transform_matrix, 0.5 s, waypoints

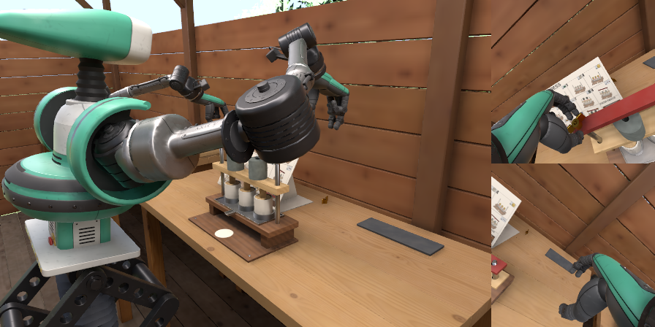R 510 -259 388, 0 0 -100, 100 -1 0, 60, tips 15 9 124, 23 84 125, 6 84 125, -10 40 66, -21 39 59. L 503 201 320, 15 -3 -99, -98 -10 -15, 28, tips 15 -25 124, 24 -69 125, 6 -68 125, -10 -41 63, -21 -39 56. Base. Camera -154 -842 553, 57 77 -28, 80 -60 -3
right matrix: 0.011 1.000 0.003 0.510 1.000 -0.011 0.004 -0.259 0.004 0.003 -1.000 0.388; gripper: 0.060; thumb: 0.015 0.009 0.124; index: 0.023 0.084 0.125; middle: 0.006 0.084 0.125; ring: -0.010 0.040 0.066; little: -0.021 0.039 0.059
left matrix: 0.099 -0.983 0.155 0.503 -0.994 -0.105 -0.029 0.201 0.045 -0.151 -0.988 0.320; gripper: 0.028; thumb: 0.015 -0.025 0.124; index: 0.024 -0.069 0.125; middle: 0.006 -0.068 0.125; ring: -0.010 -0.041 0.063; little: -0.021 -0.039 0.056
base: 0.000 0.000 0.000

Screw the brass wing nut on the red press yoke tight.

left matrix: 0.099 -0.983 0.156 0.498 -0.994 -0.105 -0.027 0.202 0.043 -0.152 -0.987 0.337; index: 0.024 -0.068 0.126; middle: 0.006 -0.068 0.126; ring: -0.010 -0.040 0.065; little: -0.022 -0.039 0.060
